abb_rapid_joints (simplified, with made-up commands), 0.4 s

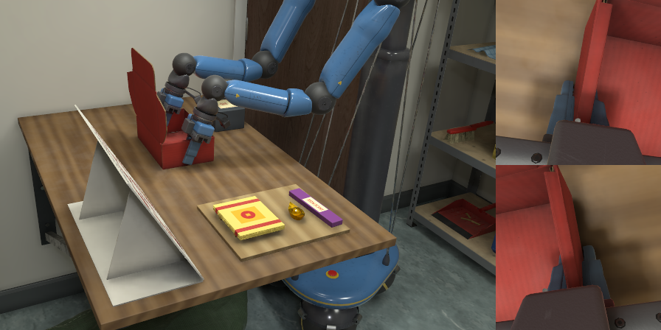R joints -9 23 80 -3 -81 8, 650 -136 24, 38 1 -92, 2 -100 0, 13. L joints -13 23 80 -6 -82 15, 641 104 22, 38 1 -93, 3 -100 0, 13. Torso joints 645. Base. Camera 1132 1492 738, -40 -80 -44, -90 42 5
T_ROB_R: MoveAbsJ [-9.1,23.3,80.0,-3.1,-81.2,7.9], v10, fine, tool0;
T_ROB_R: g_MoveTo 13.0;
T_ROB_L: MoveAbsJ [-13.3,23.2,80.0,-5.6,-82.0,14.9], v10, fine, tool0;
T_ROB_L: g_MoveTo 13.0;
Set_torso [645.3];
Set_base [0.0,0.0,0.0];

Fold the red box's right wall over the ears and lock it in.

T_ROB_R: MoveAbsJ [-9.0,23.5,79.9,-2.9,-81.8,7.8], v10, fine, tool0;
T_ROB_R: g_MoveTo 9.9;
T_ROB_L: MoveAbsJ [-13.3,22.6,79.1,-5.6,-80.5,15.0], v30, fine, tool0;
T_ROB_L: g_MoveTo 3.5;
Set_torso [643.7];
Set_base [-0.3,0.1,0.0];
